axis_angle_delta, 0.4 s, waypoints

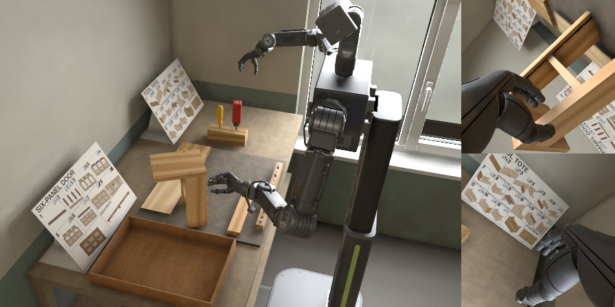R 520 -605 1132, 4 1 -100, 99 -11 4, 62, tips 12 2 105, 17 76 105, 4 77 105, -10 77 102, -23 78 90. L 453 163 1018, 86 50 0, -50 86 0, 34, tips 13 -16 104, 20 -62 106, 6 -63 105, -8 -34 55, -18 -33 50. Base. Camera 25 1427 2134, 22 -78 -58, -96 -28 2

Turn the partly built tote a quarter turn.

right position: 0.0 0.0 0.0; gripper: 6.2; thumb: 0.0 0.0 0.0; index: 0.0 0.0 0.0; middle: 0.0 0.1 0.0; ring: 0.0 0.0 0.0; little: 0.0 0.0 0.1
left position: 4.7 2.6 0.2; rotation: -0.70 0.64 -0.33 0.1; thumb: 0.0 0.0 0.0; index: 0.0 0.0 0.0; middle: 0.0 0.0 0.1; ring: 0.0 0.0 0.0; little: 0.0 0.0 0.0
base: 0.0 0.0 0.0
